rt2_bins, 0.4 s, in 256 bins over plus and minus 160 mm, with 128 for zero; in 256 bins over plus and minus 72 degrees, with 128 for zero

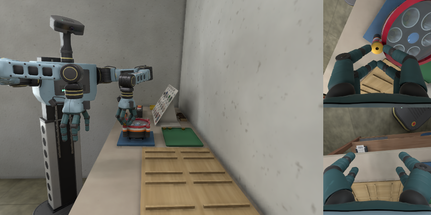R 501 -164 162, 2 1 -100, -66 75 -1, 87, tips 19 -52 131, 19 52 131, -19 52 131, -19 -52 131. L 442 123 125, 0 0 -100, 12 99 0, 20, tips 19 18 130, 19 -18 131, -19 -6 126, -19 6 127. Base. Camera 1146 -446 422, -62 75 -23, 76 65 5

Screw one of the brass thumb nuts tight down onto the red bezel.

0 128 128 128 128 128 128 55 128 128 128 128 128 128 128 128 128 128 128 128 120 119 129 128 128 39 244 128 128 128 128 128 128 128 128 128 128 128 128 128 128 128
